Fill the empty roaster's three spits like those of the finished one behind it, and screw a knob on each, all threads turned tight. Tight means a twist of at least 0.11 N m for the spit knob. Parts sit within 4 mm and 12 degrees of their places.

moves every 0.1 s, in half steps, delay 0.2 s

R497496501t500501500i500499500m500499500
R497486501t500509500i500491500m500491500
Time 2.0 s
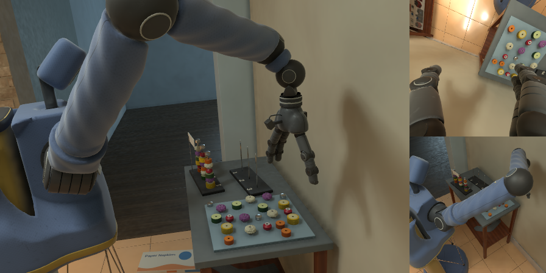C518 R557602480500600501460499592153t500408677i515590678m485590678e476488405

R497468501t500512500i500488500m500488500
R495446502t500511499i500489499m500489499
R495428502t500508499i500490499m500490499
R495424502t500506500i500489500m500489500
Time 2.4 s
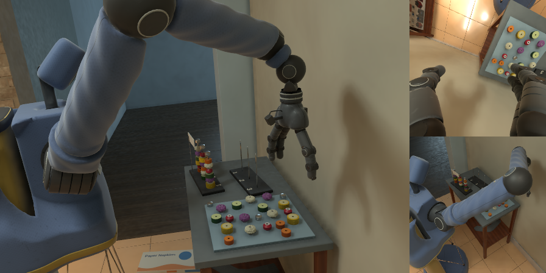C518 R557598480499600501460499592138t500419677i515579679m485579679e475487406

R497434503t500506500i500488500m500488500
R499450502t500506500i500489500m500489500
R497468501t500507500i500495500m500495500
R497482501t500508500i500497500m500497500
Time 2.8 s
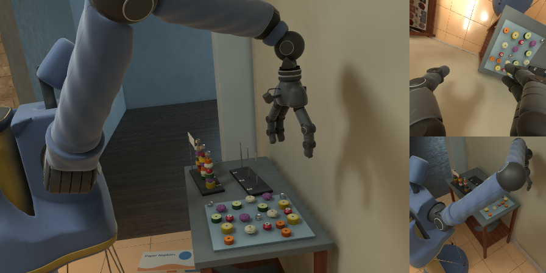C518 R557583480500600501460499592115t500428677i515565678m485565678e469481409

Rt500499500
Rt500504501i500492500m500492500
Rt500502500i500499500m500499500
Rt500506500i500497500m500497500
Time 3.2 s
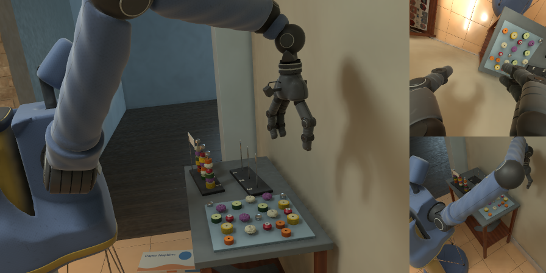C518 R557580480499600501460499592106t500433677i515561678m485561678e468478411

Rt500503499i500503500m500503500
hold
R493494501
hold
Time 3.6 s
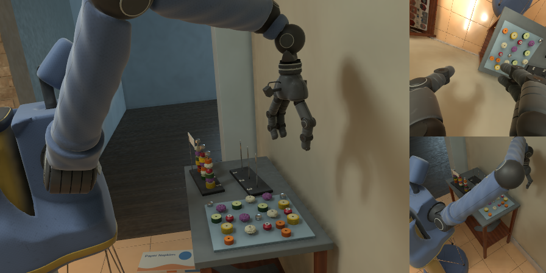C518 R557580480499600501460499592099t500438677i515559678m485559678e468478411

R495496502
hold
hold
hold
B499506496
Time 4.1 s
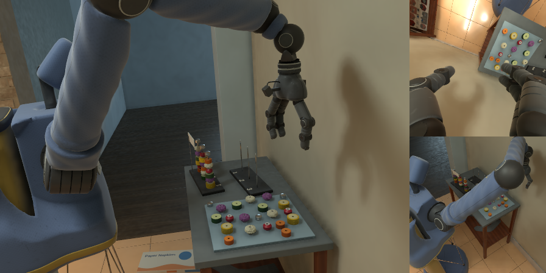C518 R556580480499600501460499592100t500438676i515560678m485560678e467478411

B498516489
B497528482
B496539475
B496548468
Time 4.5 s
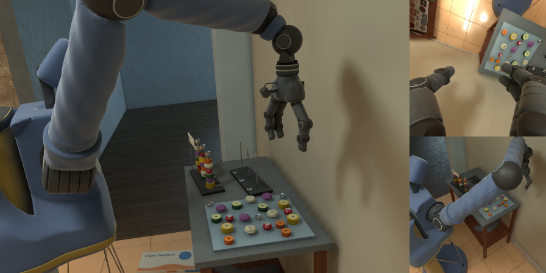C518 R553580479499600501462499593100t500438676i515560678m485560678e464478412

B495555463
B495560460
B495562459
B494562459
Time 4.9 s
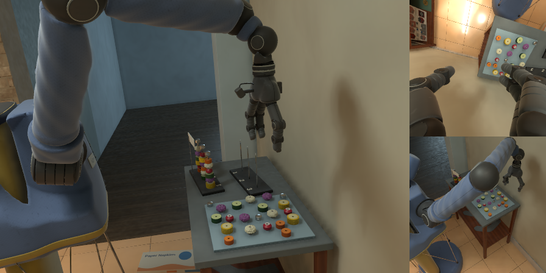C518 R537580480500600501472499596100t500438676i515560678m485560678e444478421

B494559461
B495554464
B496547469
B496537475
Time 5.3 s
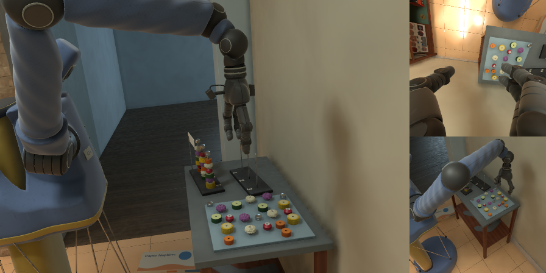C518 R519579483500600501484499599100t500438676i515560678m485560678e419478435

B497526483
B499514491
hold
hold
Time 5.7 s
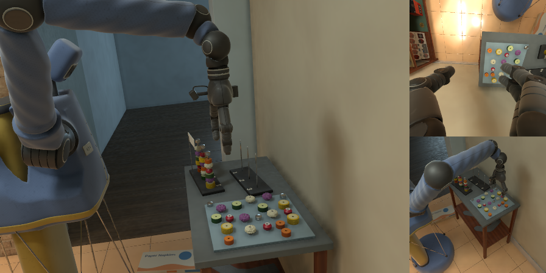C518 R509580485500600501491499600100t500438676i515560678m485560678e404479446

hold
hold
hold
hold
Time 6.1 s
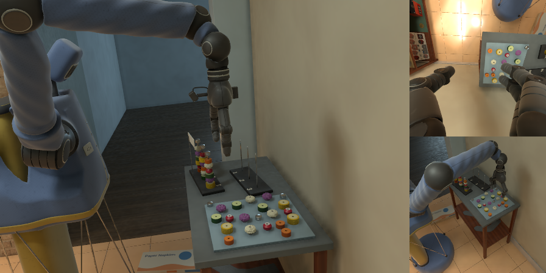C518 R510580484500600501491499600100t500438676i515560678m485560678e403479447

hold
hold
hold
hold
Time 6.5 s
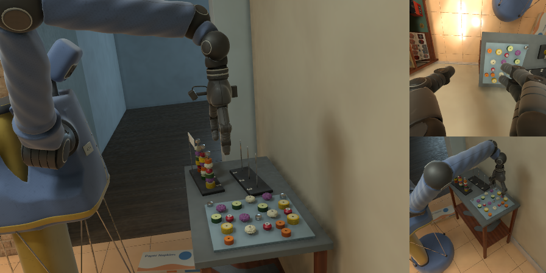C518 R509580485500600501491499600100t500438676i515560678m485560678e403478447

R496494502
R496494500
R494494498500502498500
R494494496
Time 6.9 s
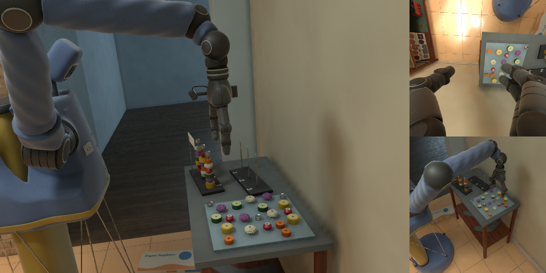C518 R509580485500600501491499600100t500438676i515560678m485560678e403478447

R494492494
R495492492502502498500
R495492492
R493492489500502498500
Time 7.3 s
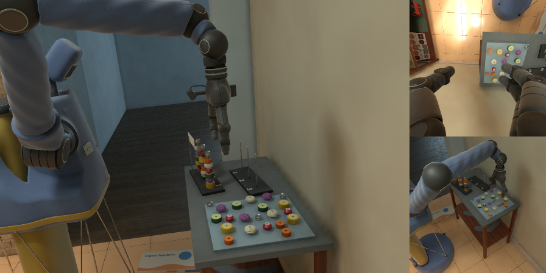C518 R509579483501600501492499600100t500438676i515560678m485560678e402478446

R493490489500502496500
R493488489502502496500
R491488485502504496500
R491490483e485504487
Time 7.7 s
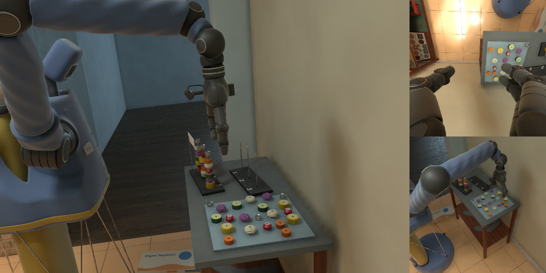C518 R508577480503600503494497600100t500438676i515560678m485560678e398480443

R491490483502504498500e485504489
R491488485502504496500e481508483
R489488483502504496500e479512479
R489488481502504496500e479512479
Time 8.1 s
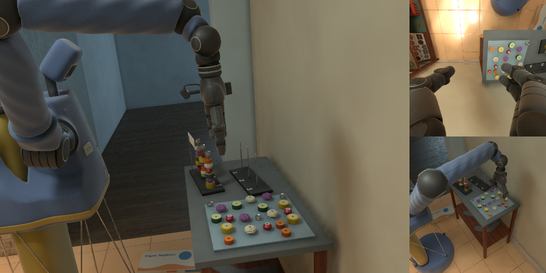C518 R507576476505600505497495600100t500438676i515560678m485560678e394480440

R489488479502504496500e480512477
R487490479502504496500e478514476
R487490479504504494500e476516476
R487488479504504494500
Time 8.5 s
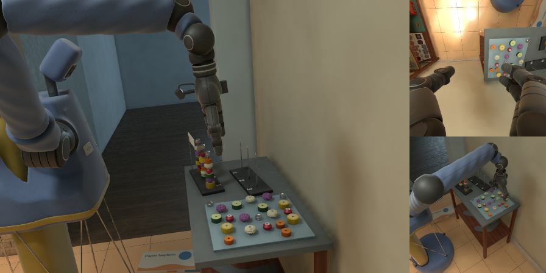C518 R505574471509599507500493600100t500438676i515560678m485560678e389482435

R486488477504506494500
R486490477504506496500
R486490477504504496500
R486492477504504494500e472518476
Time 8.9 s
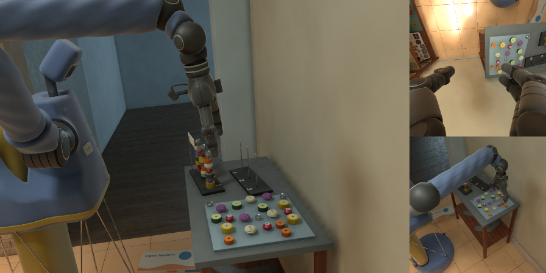C518 R502572466513599510503489599100t500438676i515560678m485560678e382486430

R486492477504504494500
R486492477504504494500
R486494477504506494500
R486494477506506494500
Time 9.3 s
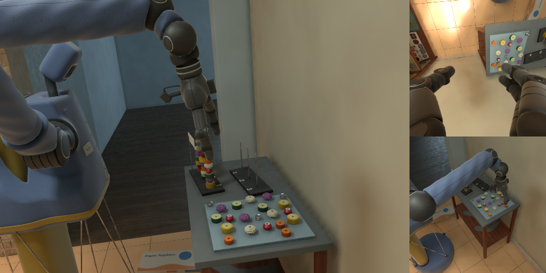C518 R500570460517598514506485599100t500438676i515560678m485560678e376490425

R486494477506504494500
R485496479506504494500e470530472
R485498481506504494500e470530472
R485498481506506494500e472536470
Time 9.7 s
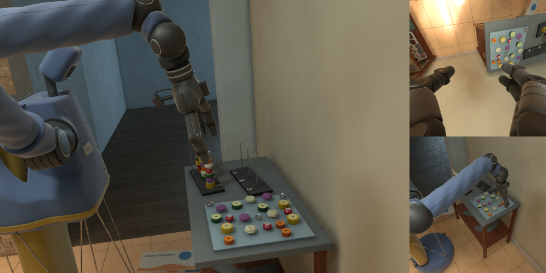C518 R498570454522596518509480598100t500438676i515560678m485560678e369496418

R485498481506506494500e474540470
R487500481506504494500e474540470
R489502483507502492500e476542470
R489504485509502493500e476546470
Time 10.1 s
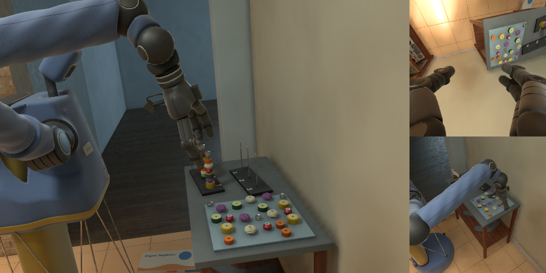C518 R495570450527594522512474596100t500438676i515560678m485560678e362503412

R489504489508504495500e480548471
R491504489508504495500e482548471
R493504491508502495500
R493506491508502495500
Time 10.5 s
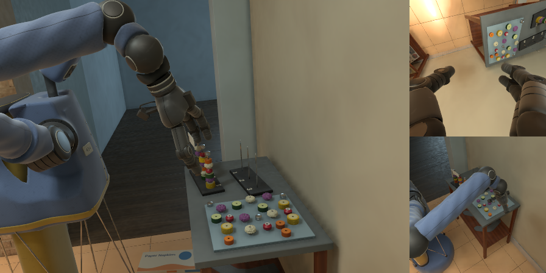C518 R493571446533590527512467594100t500438676i515560678m485560678e357512406

R494506494509502493500
R496506498509502493500
R496506500508502495500
R498508502508500495500
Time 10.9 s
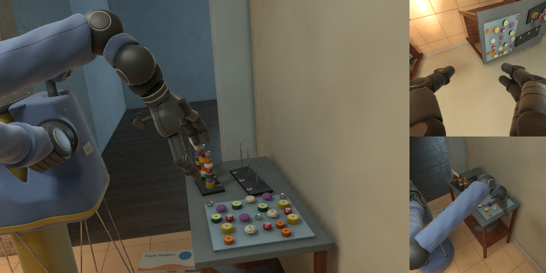C518 R493573444538586533512460591100t500438676i515560678m485560678e353523400

R502508506509500493500
R503506508509500493500
R503506510508500495500
R505506512508498495500e507556480
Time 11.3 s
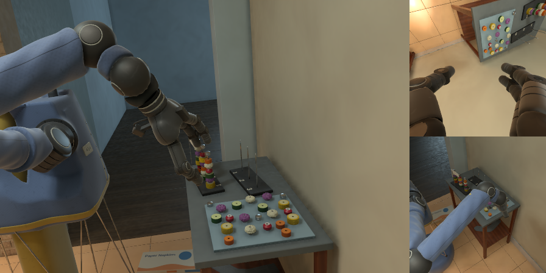C518 R493575444542582539510453588100t500438676i515560678m485560678e351534395

R509506517511498493500e511566479
R511504519511498493500e513560483
R511502521508498495500e515556485
R510504525508496495500e519554487
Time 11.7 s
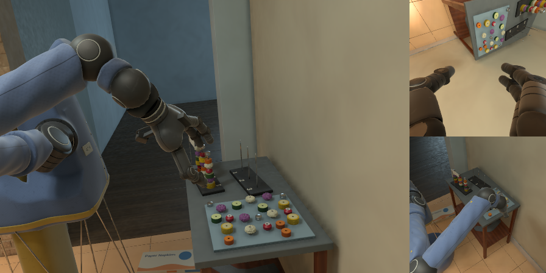C518 R495577447545577545507446584100t500438676i515560678m485560678e352547391

R512504527508496495500e519556487
R512504529508496495500e521548491
R512506533508496497500e523548492
R512506535508496497500e524542496
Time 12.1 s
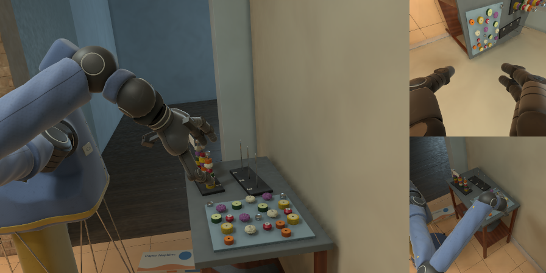C518 R498578452547572551503441580100t500438676i515560678m485560678e357559388

R513508537508494499500e524536496
R511510539508494499500e526536498
R511512539508494501500e524532498
R511512541506492500500e530528500
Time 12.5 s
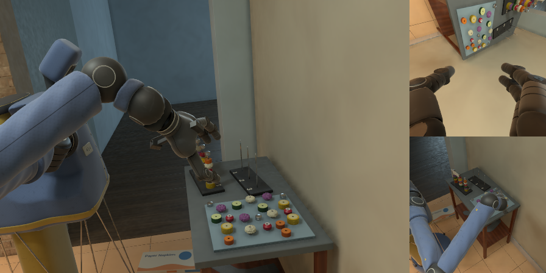C518 R501581460546567558498436576100t500438676i515560678m485560678e364569387

R511514545506492502500e532526500
R511514547506492502500e532522500
R509514549506492502500e530520502
R509512551506492502500e532518504
